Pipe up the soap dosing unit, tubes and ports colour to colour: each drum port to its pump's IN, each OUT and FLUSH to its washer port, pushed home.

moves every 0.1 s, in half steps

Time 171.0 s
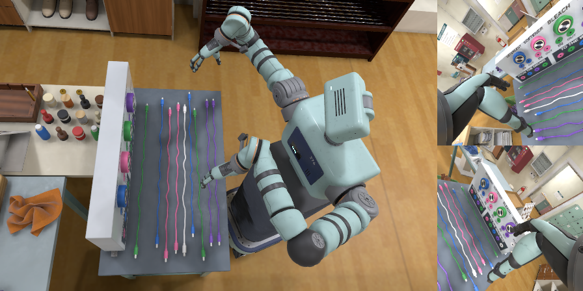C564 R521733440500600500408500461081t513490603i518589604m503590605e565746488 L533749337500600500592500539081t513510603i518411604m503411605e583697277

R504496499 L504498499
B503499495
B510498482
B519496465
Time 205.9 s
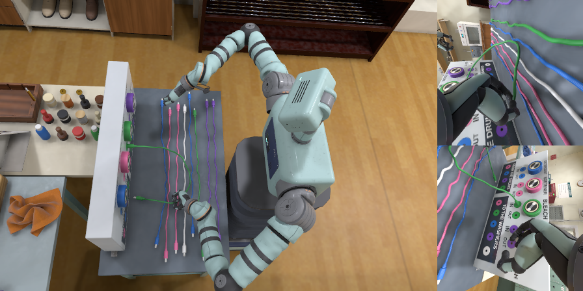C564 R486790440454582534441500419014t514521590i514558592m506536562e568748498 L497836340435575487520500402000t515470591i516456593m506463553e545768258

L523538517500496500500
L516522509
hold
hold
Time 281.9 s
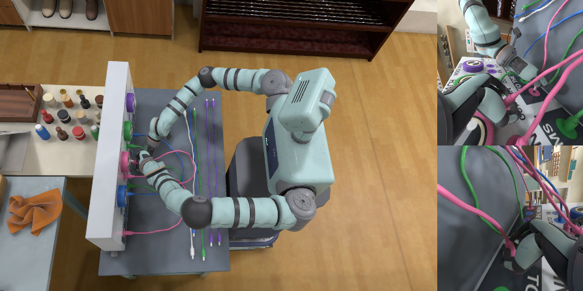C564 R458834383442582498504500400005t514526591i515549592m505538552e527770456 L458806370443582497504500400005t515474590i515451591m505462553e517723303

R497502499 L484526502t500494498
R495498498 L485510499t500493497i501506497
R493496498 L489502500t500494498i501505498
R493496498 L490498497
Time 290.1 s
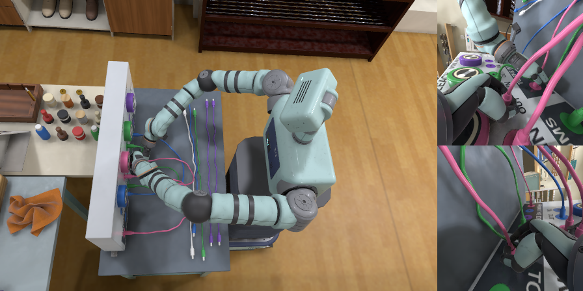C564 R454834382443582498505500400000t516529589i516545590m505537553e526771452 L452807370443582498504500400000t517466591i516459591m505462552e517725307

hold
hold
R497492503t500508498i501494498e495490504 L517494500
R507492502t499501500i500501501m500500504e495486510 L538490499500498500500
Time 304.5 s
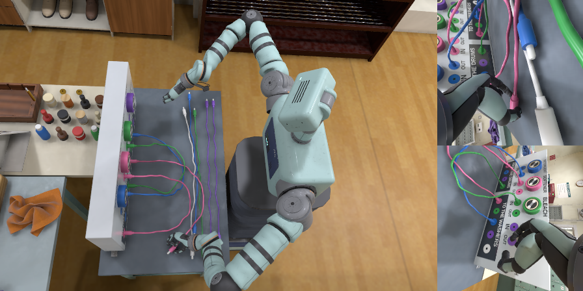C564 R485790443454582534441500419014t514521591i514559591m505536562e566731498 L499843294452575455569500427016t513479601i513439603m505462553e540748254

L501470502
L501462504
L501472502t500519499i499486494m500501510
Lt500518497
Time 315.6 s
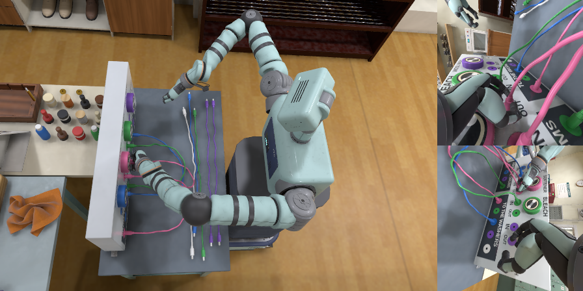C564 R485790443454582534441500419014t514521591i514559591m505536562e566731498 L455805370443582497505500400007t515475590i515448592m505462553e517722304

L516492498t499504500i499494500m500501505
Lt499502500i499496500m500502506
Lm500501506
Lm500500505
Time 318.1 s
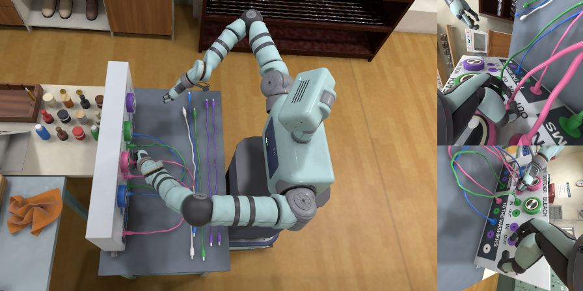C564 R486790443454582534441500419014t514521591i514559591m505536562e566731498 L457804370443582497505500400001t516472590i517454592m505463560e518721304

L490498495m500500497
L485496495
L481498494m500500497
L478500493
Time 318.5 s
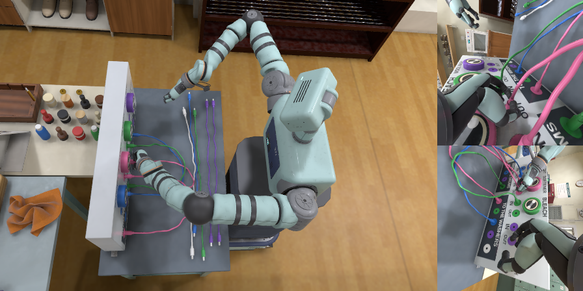C564 R486790443453582534441499419014t514521591i514559591m505536562e566731498 L456805370443582498504500400001t516472590i517454591m505463556e517722305

L478502491
L478502491i501509496m500500498
L481500494
hold
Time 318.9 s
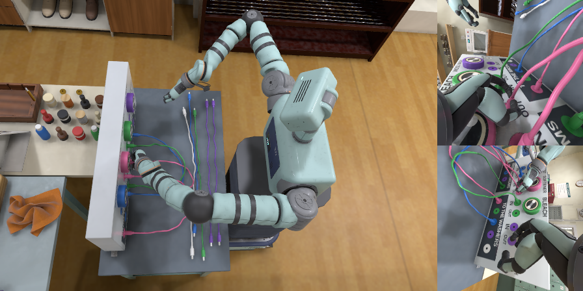C564 R486790443453582534441499419014t514521591i514559591m505536562e566731498 L455805370443582498504500400000t518471589i519454591m505463554e517723306

L485498493m500499499
hold
L487498492
hold
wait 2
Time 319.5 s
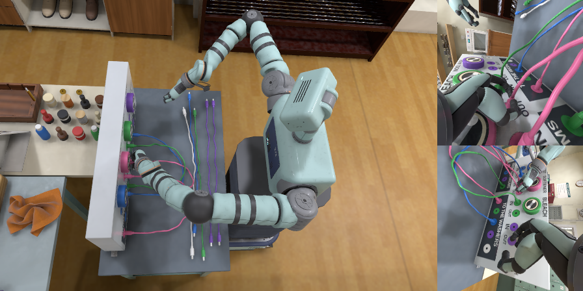C564 R486790443453582534441499419014t514521591i514559591m505536562e566731498 L455805370443582497504500400000t518471589i519454591m505462553e517723306

R506500487502506499500 L496498495t498493497i498508496
R512500481502512499500 L505496496t497499499i497500499m500501504
R515498478503512501500 Lt497506500i496491500m500500505
R519498476501512502500 Lt498509502i497489500m500501507
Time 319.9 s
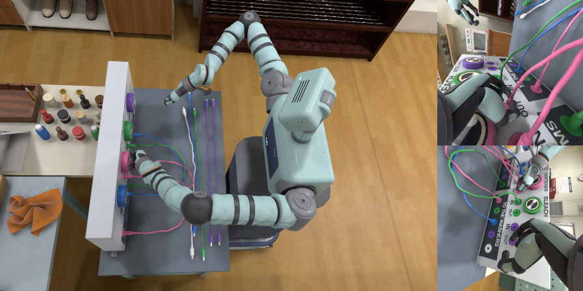C564 R487791440456582537437500423014t514521591i514559591m505536562e564734498 L455805370443582497505500400000t516471589i517453591m505463555e517722305

R520496478501514502500 L503492497t498510503i497488501m500500506
R516496479503514501500 L508490497t499505501i498491501
R512498479503512501500 L516486498t500501500i500498501
R509498478503512501500 L527476499500498500500t500499499i500501500
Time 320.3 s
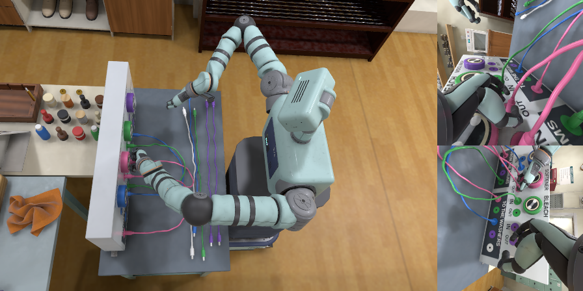C564 R491791435459581542428500430014t514521591i514559591m505536562e560739497 L456803370442582497505500400016t514480591i514440591m505463562e518720304

R506498476503514501500 L559464498500488500500
R508498476500514500500 L586456490498474501500e516444479
R506498476500512500500 L594458473498466501500e518446474
R505498479503512501500 L587464454499464503500e519456470
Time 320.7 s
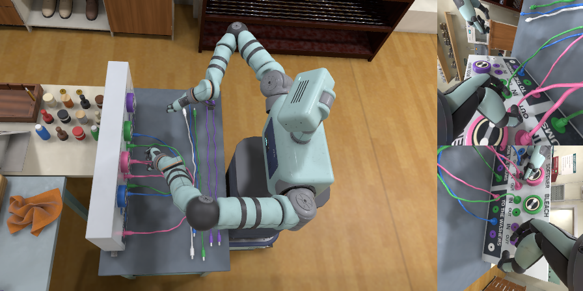C564 R492791431463580546422500437014t514521591i514559591m505536562e553745493 L470796368443581489518499402014t514479590i514442591m505463562e521710298

R503498478503514501500 L568476429498464501500e519470457
R500498477503514501500 L552490407498466501500e519486446
R500498477503512501500 L542496398496466501500
R502498476503512501500 L537500395496466501500
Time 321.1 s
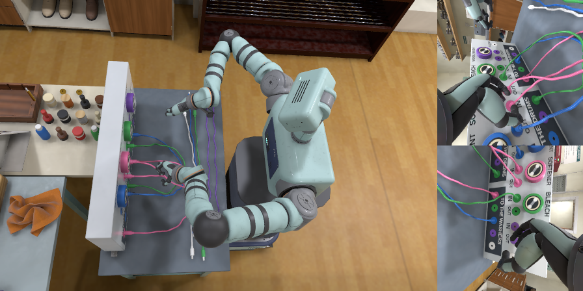C564 R492791427467579551416501445014t514521591i514559591m505536562e546751488 L484792351447580474543499410014t514479590i514442591m505463562e525705286

R509496478503514501500 L535498396498466501500
R516498479503514501500 L532498395498466501500e530496440
R522498479501512502500 L525498393496466501500e533492444
R529498479500512500500 L518500391496466501500e535498445
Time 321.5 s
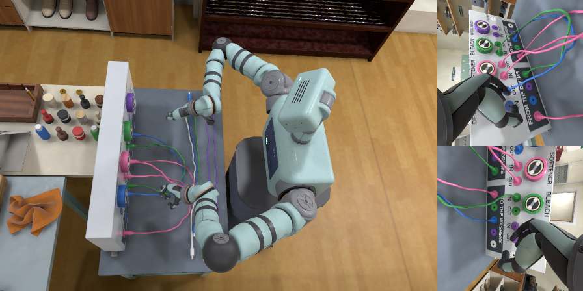C564 R495791422472578555411501455014t514521591i514559591m505536562e540756482 L491792325455579459566499425014t514479590i514442591m505463562e532705272

R531498480502514499500 L512500392496466501500e541512432
R531498480503514501500 L508500391496466501500e547520430
R533500480503514501500 L511500390498466501500e556524431
R533498480503514501500e464488464 L516498392498466501500e562524435
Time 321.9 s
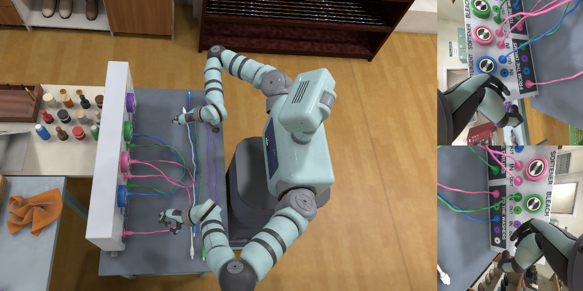C564 R502792418478578559407501464014t514521591i514559591m505536562e535761475 L494792301467578448583498444014t514479590i514442591m505463562e544708256

R530496478503512501500e450448463 L522496394496466501500e561518444
R531498480500512500500e443418455 L526498395496466501500e564520447
R534500482500514500500 L529498398496466501500
R534496482502516499500 L534496399496468501500
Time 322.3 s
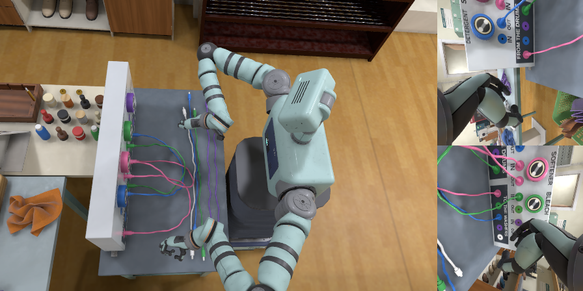C564 R509792413483577562404500473014t514521591i514559591m505536562e523745464 L499792277481577439595498468014t514479590i514442591m505463562e559712244

R531496480502516499500e455408421 L544498403499470503500
R529498481500514500500e467422420 L555498410499472503500e580514469
R527498482500514500500e477440425 L563496416496472501500e587514471
R524498483500514500500e484456431 L566496417496472501500e584508480
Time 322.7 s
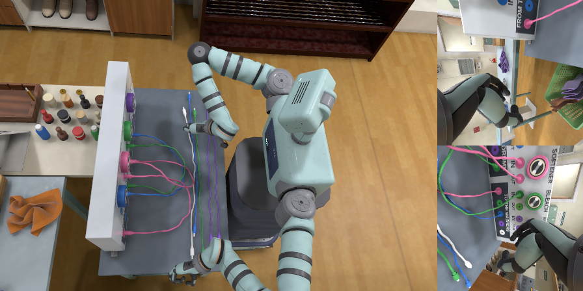C564 R515792409489576564401500483014t514521591i514559591m505536562e515727446 L511793256494576436599499489014t514479590i514442591m505463562e578715237

R521498482500514500500 L561496414498472501500
R517498483500514500500 L549496419498472501500
R510498492 L529496449498482501500
L510496486
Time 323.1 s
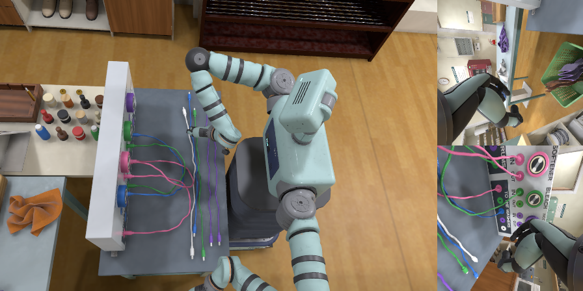C564 R518792406494575565400499492014t514521591i514559591m505536562e514721435 L521792240505576435600500507014t514479590i514442591m505463562e593715235

hold
hold
hold
hold
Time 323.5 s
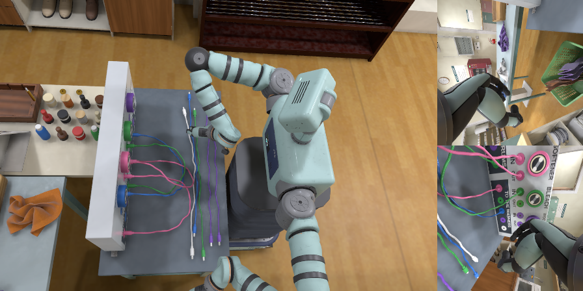C564 R518792406494576565400500492014t514521591i514559591m505536562e513721436 L521792240505576435600500508014t514479590i514442591m505463562e593715235

R504498501
L501496504
hold
hold
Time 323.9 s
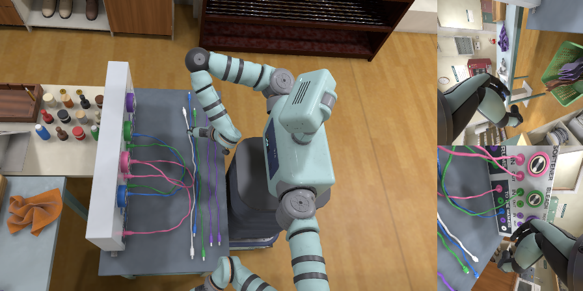C564 R518792406494576565400499492014t514521591i514559591m505536562e513721435 L521792240505576435600500508014t514479590i514442591m505463562e593715235

hold
hold
R505492502502502499500e509440461 L503492501
R505482502e531360404 L503480501e498486501
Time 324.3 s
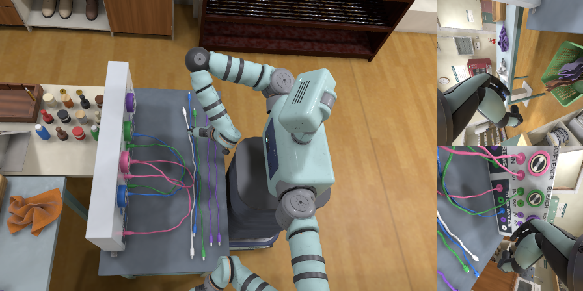C564 R519792406495575566400500492014t514521591i514559591m505536562e514716432 L521792240505575435600500508014t514479590i514442591m505463562e593715235

R502470499500500500500e562328365 L503472501e497474499
R501472497e587348352 L504474501e493476498
Re589400364 Le493490498
Re554458425
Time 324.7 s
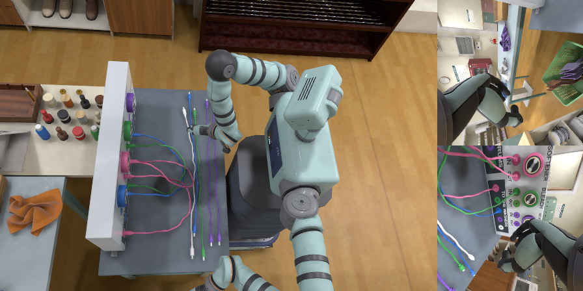C564 R519788406494575566400499492014t514521591i514559591m505536562e531685401 L522788240505576435600500508014t514479590i514442591m505463562e593711235

L498498505
hold
R500498506
B500499500
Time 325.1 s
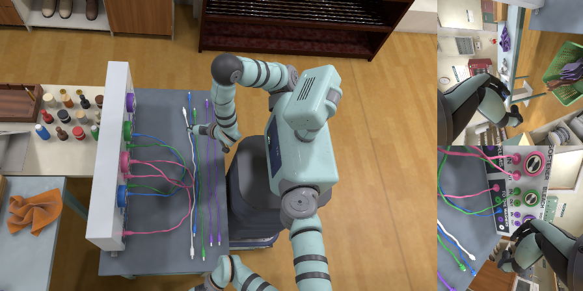C564 R518788406495575566400500492014t514521591i514559591m505536562e533684399 L521788240505576435600500508014t514479590i514442591m505463562e592711235

B500492500
B500480500
B501467501
B502455501
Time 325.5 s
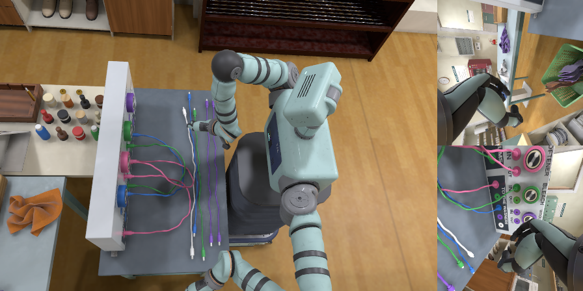C564 R518787412495575566400500492014t514521591i514559591m505536562e532684407 L521789246505576435600500508014t514479590i514442591m505463562e592711243

B502446501
B501442501
B501442501
L506500492500500500500 B501446501
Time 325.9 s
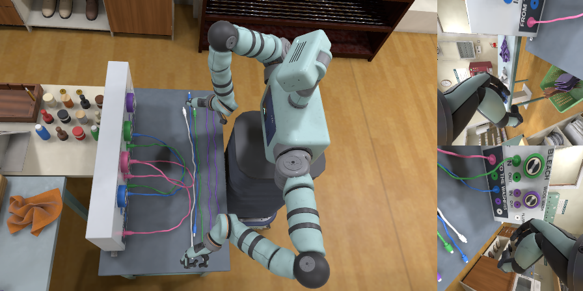C564 R516788440495576565400500492014t514521591i514559591m505536562e530684432 L519787274505575434600500508014t514479590i514442591m505463562e591711268

B501453501
B501464501
B501477500
B500490500
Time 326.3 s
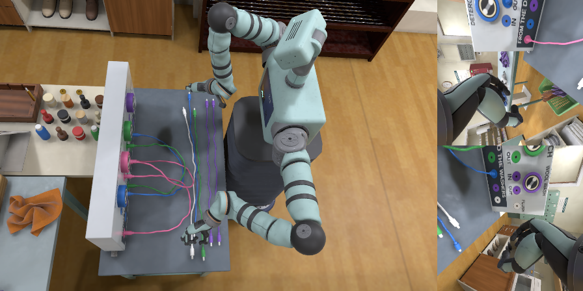C564 R515788456494576565400500492014t514521591i514559591m505536562e529684448 L519787290506575434600500508014t514479590i514442591m505463562e590711285

hold
hold
hold
hold
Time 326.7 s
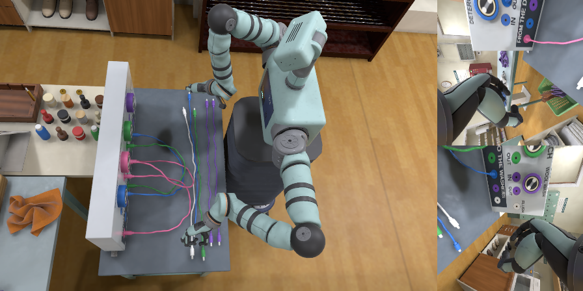C564 R515788454494575566400500492014t514521591i514559591m505536562e529684448 L519788288506576435600500508014t514479590i514442591m505463562e590711285

hold
hold
hold
hold
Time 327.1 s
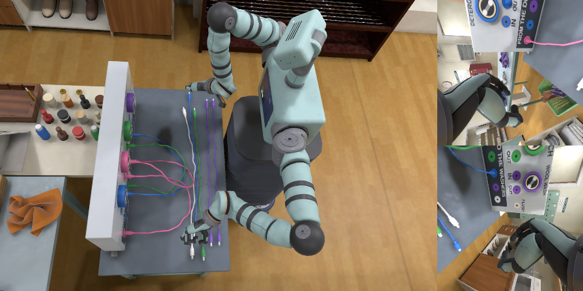C564 R515788456495575566400500492014t514521591i514559591m505536562e529684448 L519788290506575434600500508014t514479590i514442591m505463562e590711285

hold
R490538495e470546498 L498542505
R476582494e436598510 L493586509
R468596493e427620533 L487602511
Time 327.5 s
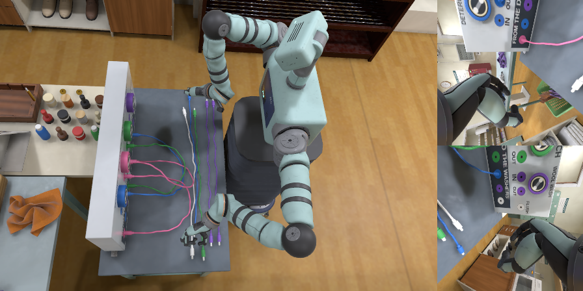C564 R513797454495575566400500492014t514521591i514559591m505536562e522694449 L518798290505575435600500508014t514479590i514442591m505463562e582715285

R468596493e440618534 L489602510
R479598495 L505600507
R497596497e466626540 L523594505
R518586502e470632560 L540582500
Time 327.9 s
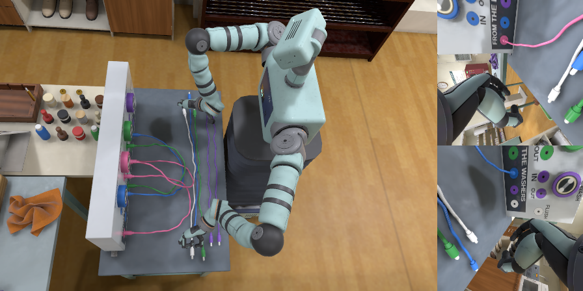C564 R507816452495575566400500492014t514521591i514559591m505537562e512721456 L517818291506575434600500508014t514479590i514442591m505463562e567727286

R529576511e487614547 L551566499
R539568514e500600534 L560554495
R544562516498500501500e505590532 L562550495
R529536511e506556521 L538528495
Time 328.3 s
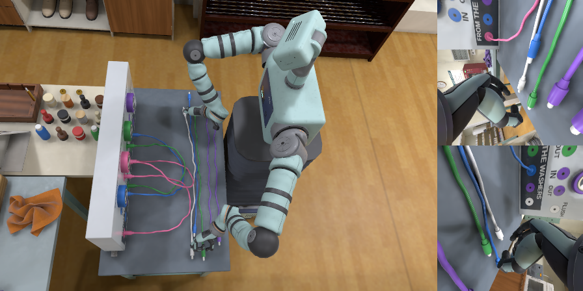C564 R515835455495575566400500492014t514521591i514559591m505537562e511744464 L530835290505575434600500508014t514479590i514442591m505463562e567737286

R512510504 L513506500
hold
hold
hold
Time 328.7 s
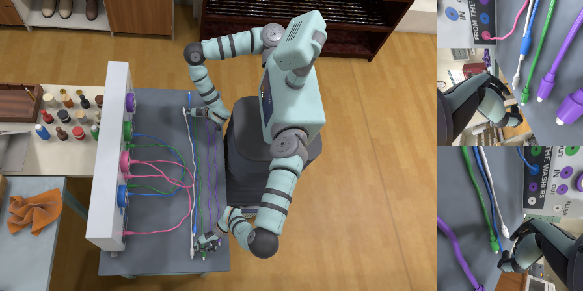C564 R516836455495575566400500492014t514521591i514559591m505537562e512746465 L532836289506575435600500508014t514479590i514442591m505463562e567737286

hold
R501496504
R499498504 L501496502
R499498503
hold
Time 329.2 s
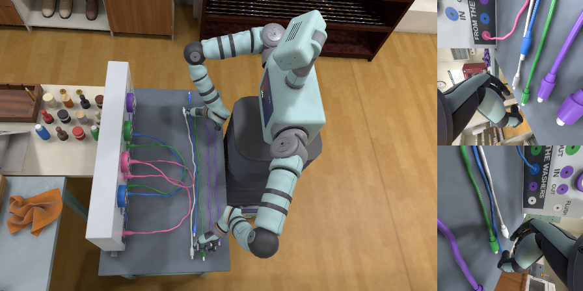C564 R516836455495575566400500492014t514521591i514559591m505537562e512746465 L532836289506575435600500508014t514479590i514442591m505463562e567737286

L501496504
hold
R503510501e503516508 L501506504
R504528501e507542521 L501526504
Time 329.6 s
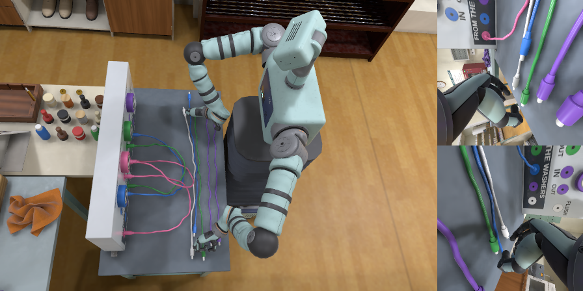C564 R516836455495575566400500492014t514521591i514559591m505537562e512747466 L532837290506575435600500508014t514479590i514442591m505463562e566738286

R503538501500498500500e513554529 L501538504
R501538502e514554533 L501536504
R503526501e511540526 L501524502
R503510503
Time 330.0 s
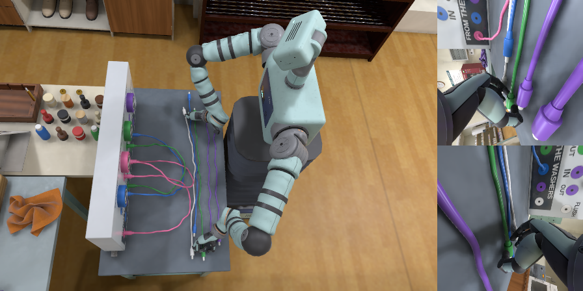C564 R516844455494575566400500491014t514521591i514558590m505537562e514758472 L532845290505575435600500508014t514479590i514442591m505463562e563745288

L503498501
hold
Ri500499502 L501498502500498500500
hold
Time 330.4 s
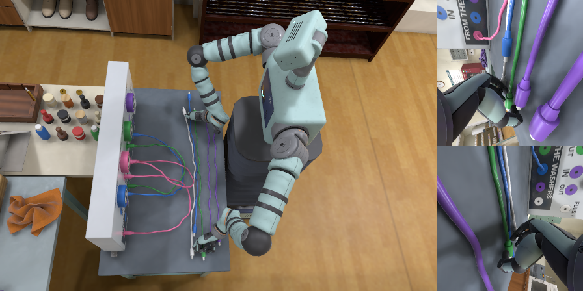C564 R516845455493575566400499491014t514521591i514559590m505537562e514758472 L532845290506575435600500509014t514479590i514442591m505463562e563745289

Ri500499502
R503506503t501505500i501496501 Lt501496500i501505500
R503510503e506516511 L498496501
R506512504i501496501e507520514 L496498499
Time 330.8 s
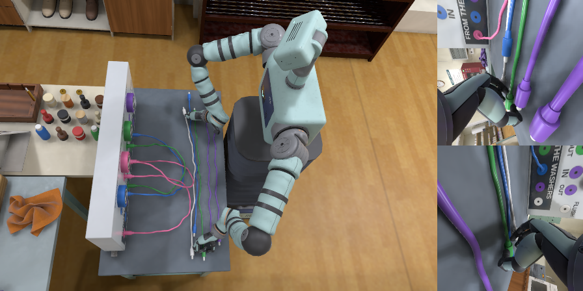C564 R516845455493575566400498491011t514524591i514558591m505537562e515759473 L532845290506576435600500509010t514477590i515445591m505463562e563745289

R506512504i500496501 Lt500498500i500505500
Ri500500501 Lt500498500
Rt500501500 L500498500t500498500i500504500
Rt500502500 Lt501500500i500500501
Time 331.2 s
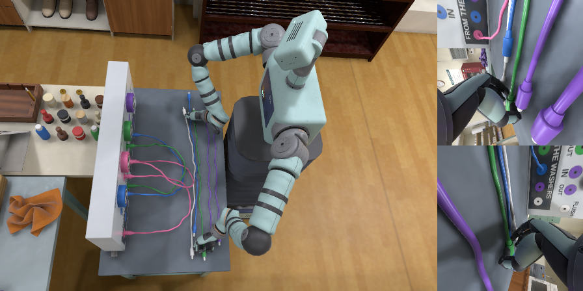C564 R516845455493575565400498491009t515526591i514558590m505537562e515760474 L531845290506576435600500509006t514475590i515448591m505463562e563745289

Ri500501501 Lt501498499i501504499m500500499
Rt500502500 Lt501493497i501507496m500500497
Ri500501502 Lt501490495i502510494
R505506502i500502502 L501494502i502509495m500500497
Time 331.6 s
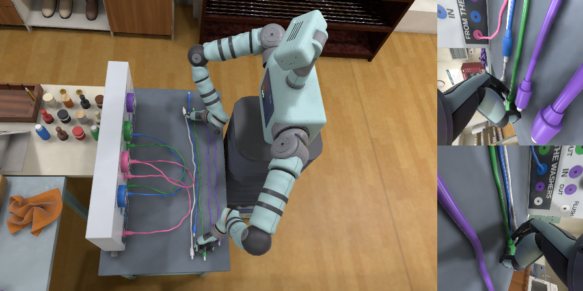C564 R516845455493575565400498491007t515528591i514559589m505537562e515760474 L531845290506576435600500509004t515474589i515450591m506463560e563745289

R504498501e501504510 L499486503t501491497i502509496m500500497
R502484499e498496513 L499472504t501496499i501506498
R502468499t500496500 L500460506t500497500i500504499m500500497
R504466499t500500498i500497499m501500499 L502464506t500497499
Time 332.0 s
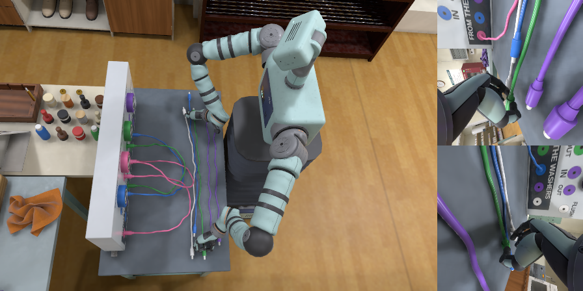C564 R516842455494575565400500491009t515528591i514561591m505537562e514758475 L531840290506576435600500509005t515474590i516450591m506463557e565741287

R504480501t500498500i500498500m501500500 L503480503m500500498
Rt500502500i500495500 Lm500500498
hold
Ri501495500
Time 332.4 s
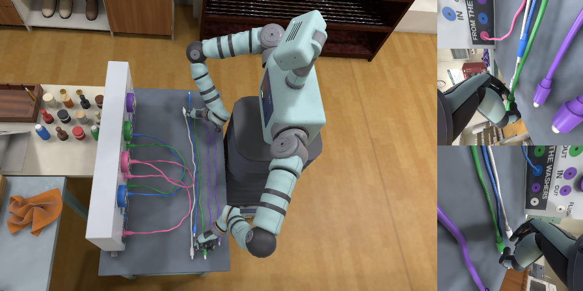C564 R516839454494575566400500491006t515528590i514556591m506537562e514756475 L531838290506576435600500509005t514474590i515450591m506463554e565740287

Ri501495500 Li501505498m500499499
hold
Rt500496500i500496500
Ri500500501
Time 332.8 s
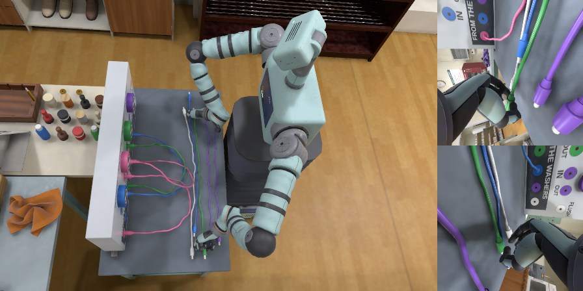C564 R516839455494575566400500491003t515528590i515552591m506537562e514756475 L531838290506575435600500509005t514474590i515450591m506462553e565740287

R503510501t499493500i499507500
R503528501
R503530501
R501520502
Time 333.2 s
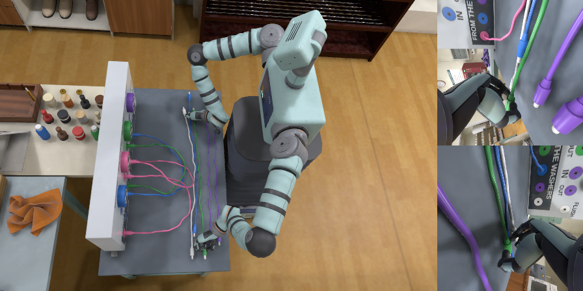C564 R516844454494575566400500491013t514521590i514558591m506537562e515760475 L531838290506575435600500509005t514474590i515450592m506462553e565740287

R501510502
hold
Ri500501502 L501498502
hold
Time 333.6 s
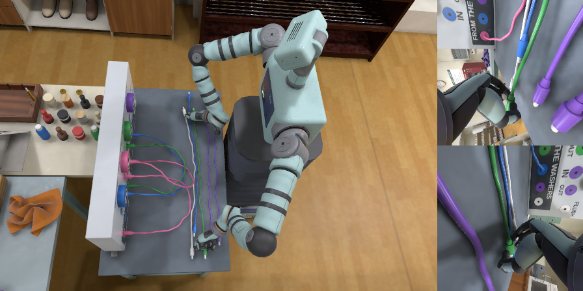C564 R516845455493575566400499491014t514521590i514558590m506537562e515761475 L531838291506575435600500509005t514474590i515450592m506462553e565740287

R503496501
R503484501
R501484502
hold
